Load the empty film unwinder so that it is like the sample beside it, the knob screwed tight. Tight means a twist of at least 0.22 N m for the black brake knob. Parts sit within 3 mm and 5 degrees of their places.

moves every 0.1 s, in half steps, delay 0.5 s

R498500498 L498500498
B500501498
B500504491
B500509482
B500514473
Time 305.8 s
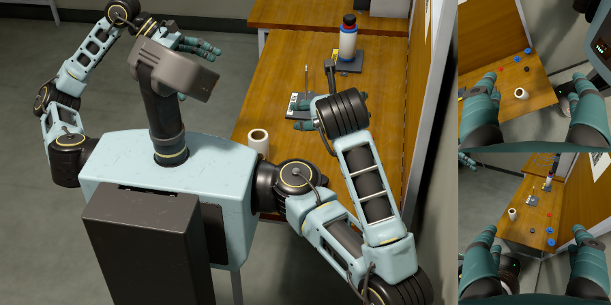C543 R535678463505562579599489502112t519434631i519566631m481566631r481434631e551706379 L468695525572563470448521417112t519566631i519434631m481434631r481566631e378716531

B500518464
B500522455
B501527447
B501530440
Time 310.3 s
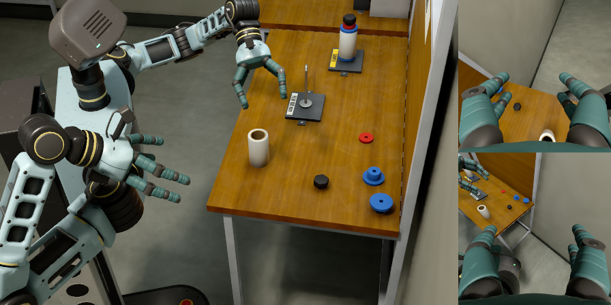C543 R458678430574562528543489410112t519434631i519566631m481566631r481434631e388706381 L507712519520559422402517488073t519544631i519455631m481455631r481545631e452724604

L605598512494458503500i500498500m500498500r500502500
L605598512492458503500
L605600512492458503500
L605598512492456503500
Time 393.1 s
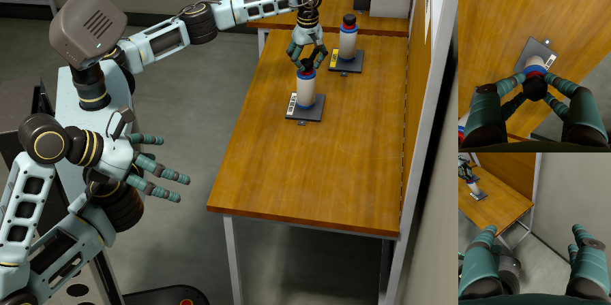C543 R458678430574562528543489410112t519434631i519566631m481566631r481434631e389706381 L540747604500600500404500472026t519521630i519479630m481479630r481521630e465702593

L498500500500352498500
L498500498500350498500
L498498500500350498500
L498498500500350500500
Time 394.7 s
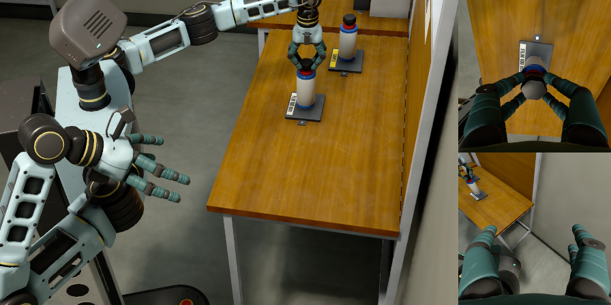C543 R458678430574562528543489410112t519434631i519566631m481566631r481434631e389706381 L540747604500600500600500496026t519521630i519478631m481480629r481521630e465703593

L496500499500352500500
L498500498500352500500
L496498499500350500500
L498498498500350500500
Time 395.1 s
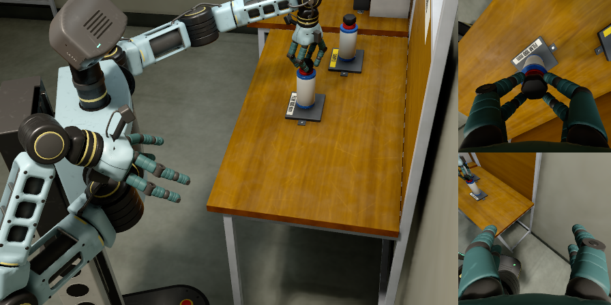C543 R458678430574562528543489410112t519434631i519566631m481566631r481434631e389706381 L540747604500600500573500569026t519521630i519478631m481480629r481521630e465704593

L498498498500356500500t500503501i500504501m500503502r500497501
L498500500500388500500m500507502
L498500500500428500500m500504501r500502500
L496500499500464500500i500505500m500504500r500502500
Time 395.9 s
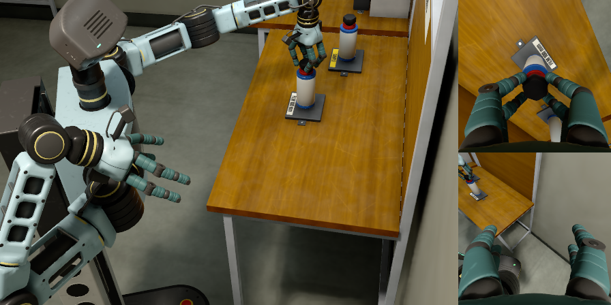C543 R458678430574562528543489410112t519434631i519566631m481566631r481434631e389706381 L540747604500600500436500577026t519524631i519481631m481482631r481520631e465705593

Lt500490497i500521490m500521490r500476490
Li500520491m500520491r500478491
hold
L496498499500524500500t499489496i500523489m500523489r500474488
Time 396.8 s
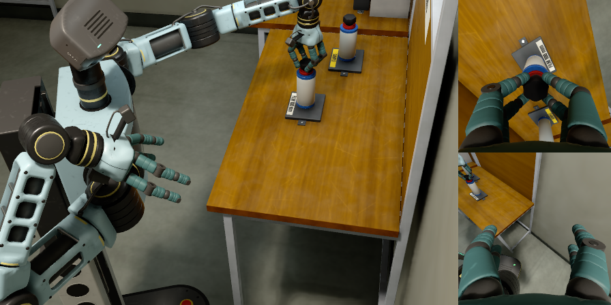C543 R459678430574562528543489410112t519434631i519566631m481566631r481434631e389706381 L540747604500600500428500570017t519518629i519485630m481485630r481518631e465705593

L498498502500648500500t499485494i500528485m500528485r500469484
L498498502500650500500
L500496502500650500500i500528484
L500496502500650500500i500528485
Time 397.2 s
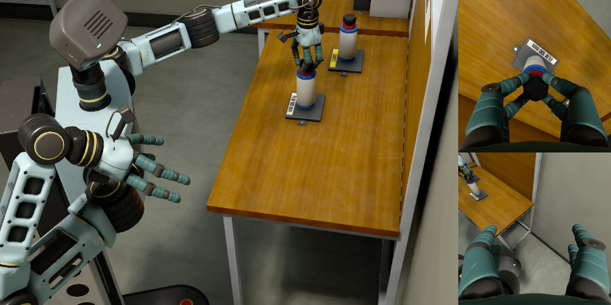C543 R458678430574562528543489410112t519434631i519566631m481566631r481434631e389706381 L540747604500600500474500596017t519518629i519485630m481485630r481518631e465705593

L500496500500650500500
L500496500500650500500
L500496500500650500500
L500496500500648500500
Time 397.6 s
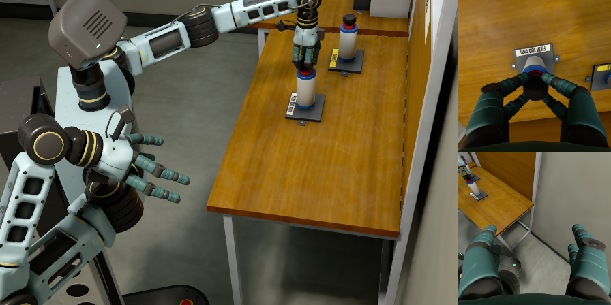C543 R458678430574562528543489410112t519434631i519566631m481566631r481434631e389706381 L540747604500600500550500586017t519518629i519485630m481485630r481518630e465705593

L502496498500648500500
L502496498500650500500
L502496498500650500500
L500496498500650500500
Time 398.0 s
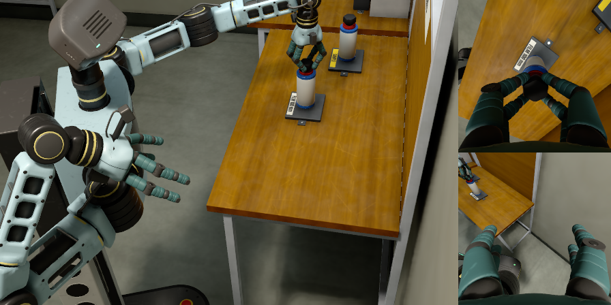C543 R458677430574562528543489410112t519434631i519566631m481566631r481434631e389706381 L539748604500600500597500524016t519518629i519485630m481485630r481517630e465704593

L501496496498650500500
L501496496498650500500
L501496496498650498500
L501496496500650498500
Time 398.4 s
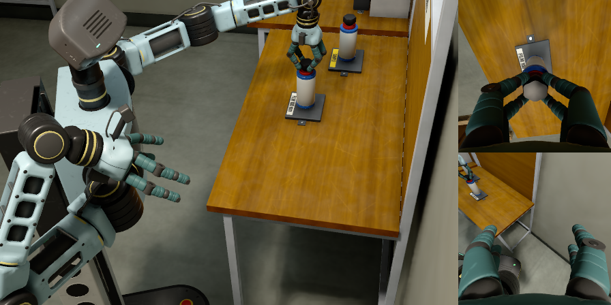C543 R458677431574562528543489410112t519434631i519566631m481566631r481434631e389706381 L539748604499600500585501448016t519518629i519485630m481485630r481517630e465704593

L499496496500650498500
L499496496500650500500
L499496496500650500500
L499496496500650500500
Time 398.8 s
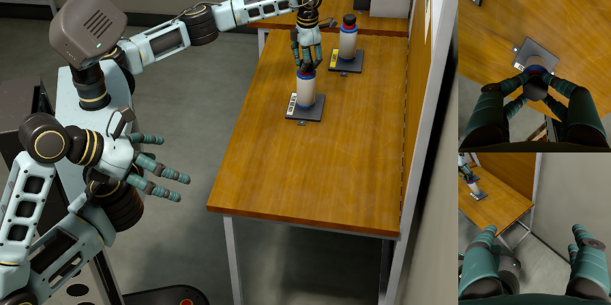C543 R458677431574562528543489410112t519434631i519566631m481566631r481434631e389706381 L540748605499600500522500402016t519518629i519485630m481485630r481517630e465703593

L499496496500630500500t500493498i500515494m500515494r500484494
L499496496500592500500t500501500i500501500m500499500r500499500
L499496496500554500500t500502500i500498500m500498500r500502500
Lt500504500i500496500m500496500r500503500
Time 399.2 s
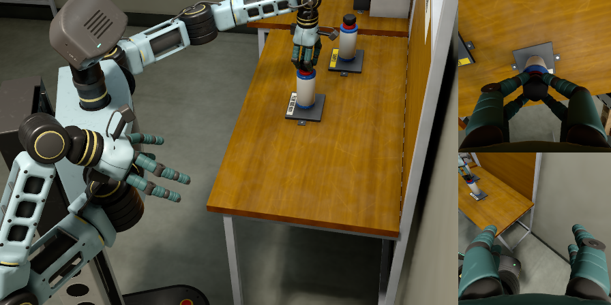C543 R458677431574562528543489410112t519434631i519566631m481566631r481434631e389706381 L540748605500600501445500416016t519518629i519485630m481485630r481517630e465703594

Lt500504500m500497500r500503499
hold
Lt499500500m500499500
Lt500498500
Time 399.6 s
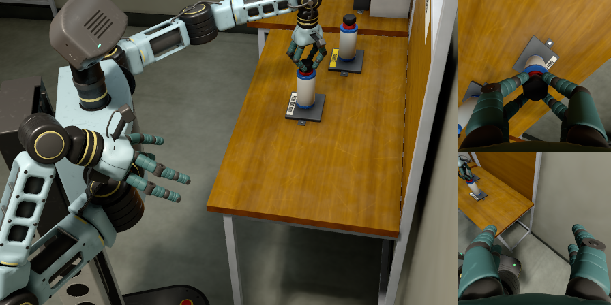C543 R458677430574562528543489410112t519434631i519566631m481566631r481434631e389706381 L540748604500600501406500466019t519519629i519483631m481484631r481519631e464702594

L496498499m500499499
hold
hold
hold
L498498500500464500500m500501500
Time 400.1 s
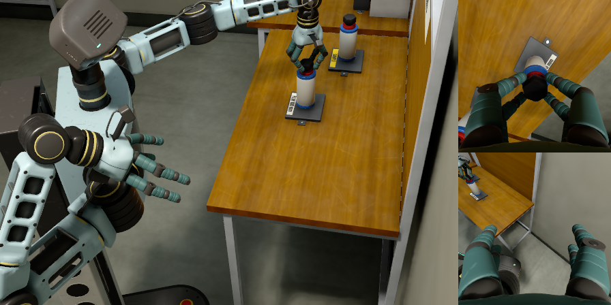C543 R458678430574562528543489410112t519434631i519566631m481566631r481434631e389706381 L540747604500600501404500473025t519522629i519480631m481480631r481523630e465702594

L498498500500426500500
L498498500500396500500
L498498500500382500500
L498500500500378500500
L496500499500382500500t499498502i500504500m500498501r500496501
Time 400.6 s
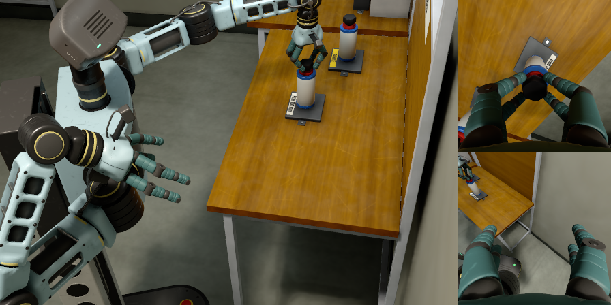C543 R458678430574562528543489410112t519434631i519566631m481566631r481434631e389706381 L540747604500600501404500473024t519520629i519480631m481479630r481523630e464702594

L496500499500408500500t499494502r500491501
L496500499500438500500t499498501i500504500
Lt500496500i500499500r500501500
Lt500497499i500507498m500508498r500494498
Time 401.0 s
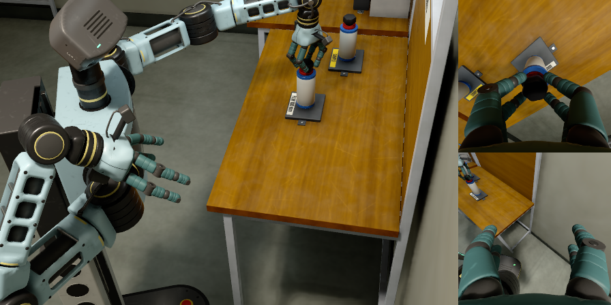C543 R458678430574562528543489410112t519434631i519566631m481566631r481434631e389706381 L540747604500600500424500434024t519520629i519480631m481479630r481523630e465702593

Lt500489496i500519493m500521493r500482492
L496500501500498500500t500483492i500530485m500532486r500470485
Lt500482491i500530484m500532485r500469483
Lt500484492m500530485r500468483
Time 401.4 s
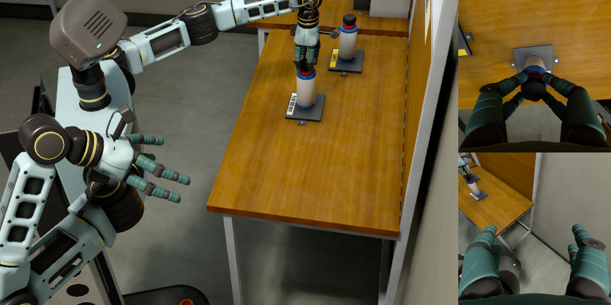C543 R458678430574562528543489410112t519434631i519566631m481566631r481434631e389706381 L540747604500600500469500405019t518517631i519482631m481477631r481519632e465703593

L496498499500508498500i500527485r500469484
L496498499500542498500r500470484
L496498499500578500500
L496498499500582500500
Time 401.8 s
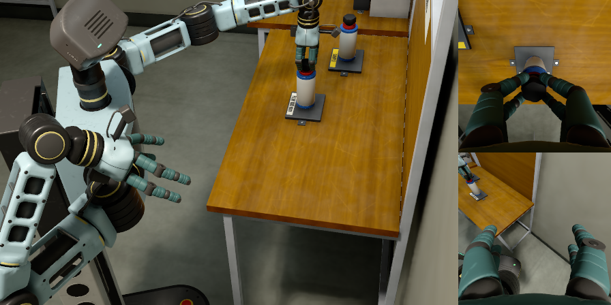C543 R459678430574562528543489410112t519434631i519566631m481566631r481434631e389706381 L540748604499600500475500403012t519514630i519485630m481480631r481518631e465703593

L496498499500564500500
Lt499488494
hold
hold
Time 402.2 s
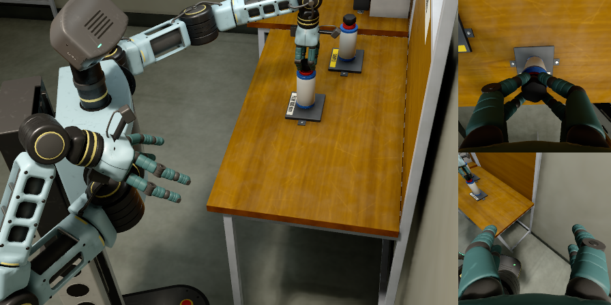C543 R458678430574562528543489410112t519434631i519566631m481566631r481434631e389706381 L540748604500600500466500406010t520512629i519486630m481480631r481518631e465703593

hold
hold
L496496501498540500500
L496496501498570500500
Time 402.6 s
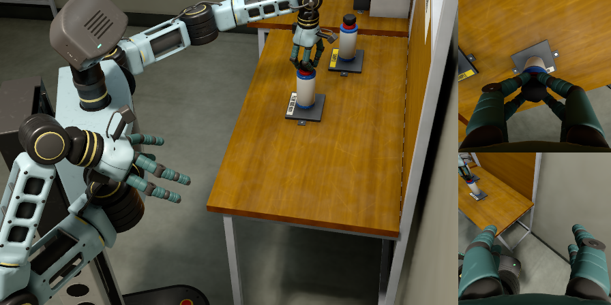C543 R459678430574562528543489410112t519434631i519566631m481566631r481434631e389706381 L540748604500600501438500421008t520511628i519487630m481481630r481519631e465703593

L496498501500576500500
L496498501500558500500t498487494
L496496501500534498500
hold
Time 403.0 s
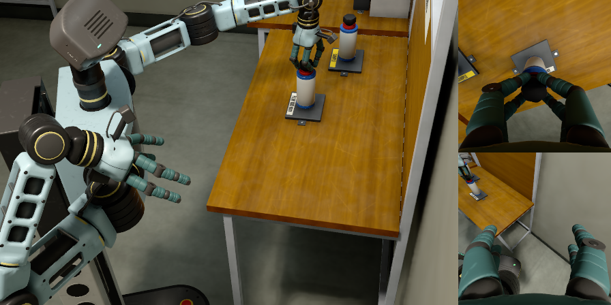C543 R459678430574562528543489410112t519434631i519566631m481566631r481434631e389706381 L540748604500600501437500422008t520511628i519487630m481481630r481519631e465703593

hold
hold
hold
Lt499489494m500528486
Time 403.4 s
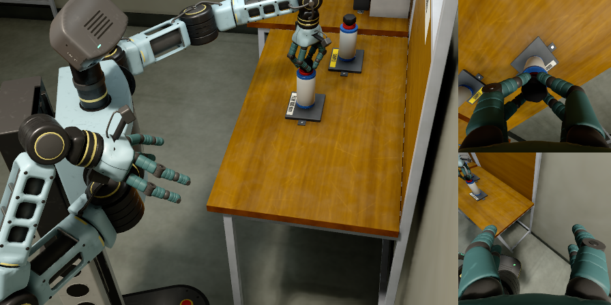C543 R458678430574562528543489410112t519434631i519566631m481566631r481434631e389706381 L540748604499600501415500447007t520510628i519487630m481482630r481519631e465702593

L498494502t499496498i500516492m500519492r500478490
L498492502t499511502i500497499m500500499r500497498
Lt499522503i500482501m500487501r500512500
Lt499523502i500479501m500484501r500513500
Lt499520501i500479501m500483501r500514500
Lt499507500i500490500m500492500r500507500
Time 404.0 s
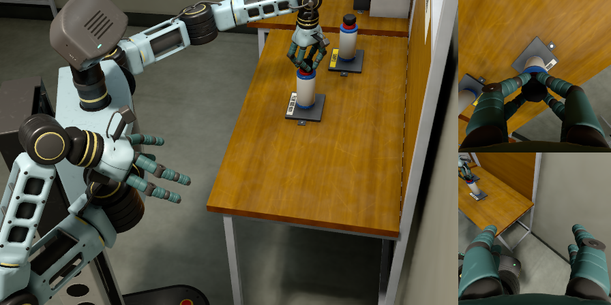C543 R459678430574562528543489410112t519434631i519566631m481566631r481434631e389706381 L540748604500600501413500451007t521510628i519487630m481482630r481520631e464703594

Lt499501500i500497500r500502500
Li500501500m500501500
Lt500498500
L494488501t500509500i500491500m500491500r500509500
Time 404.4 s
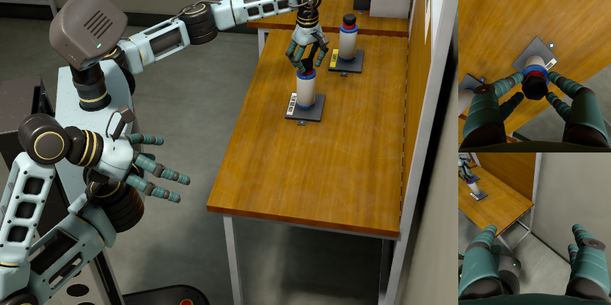C543 R458677430574562528543489410112t519434631i519566631m481566631r481434631e389706381 L540747604500600501413500451042t520530631i519472631m481471631r481529631e465702594

L490470503
L475448509
L457432517i500496500
L438426526r500502500
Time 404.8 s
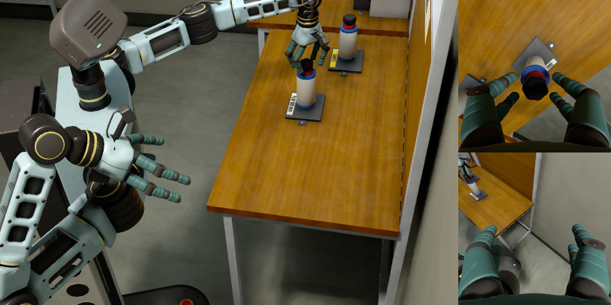C543 R459678430574562528543489410112t519434631i519566631m481566631r481434631e389706381 L540747604500600500412500452052t519534631i519466631m481466631r481534631e465702594

L423428532
L423438532500500502500
L434448528
L453462520
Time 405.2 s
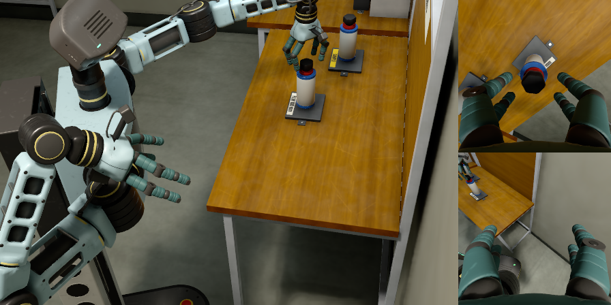C543 R459678430574562528543489410112t519434631i519566631m481566631r481434631e389706381 L538742605500600501412501452069t519543631i519458631m481458631r481542631e464701595

L472478510
hold
hold
hold
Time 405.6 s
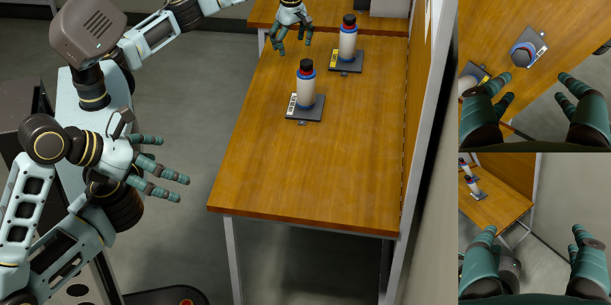C543 R458677430574562528543489410112t519434631i519566631m481566631r481434631e389706381 L528732609501600501412501452070t519543631i519457631m481457631r481543631e455698604

hold
hold
hold
hold
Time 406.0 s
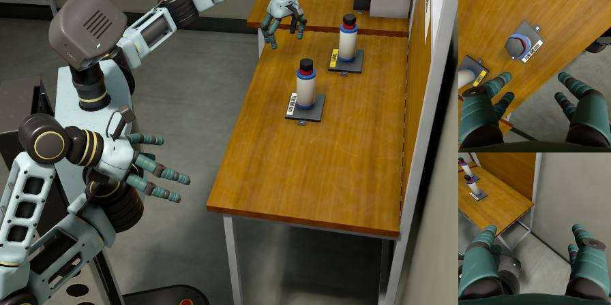C543 R458678430574562528543489410112t519434631i519566631m481566631r481434631e389706381 L524728611500600500412500452070t519543631i519457631m481457631r481543631e451697607

hold
hold
hold
hold
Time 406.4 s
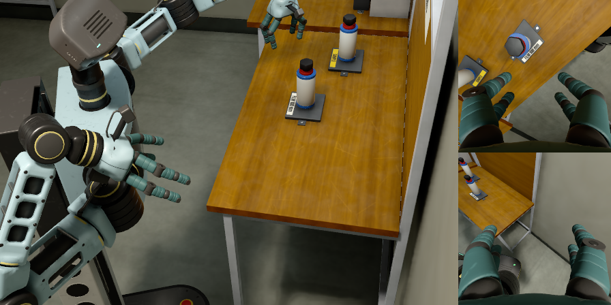C543 R458678430574562528543489410112t519434631i519566631m481566631r481434631e389706381 L523728611500600500412500452070t519543631i519457631m481457631r481543631e451697607

hold
hold
hold
hold
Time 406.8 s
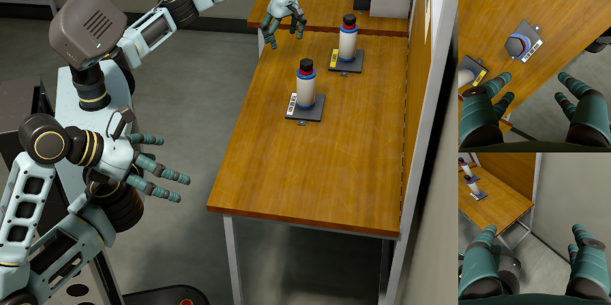C543 R458678430574562528543489410112t519434631i519566631m481566631r481434631e389706381 L523728611500600500412500452070t519543631i519457631m481457631r481543631e451697607

done
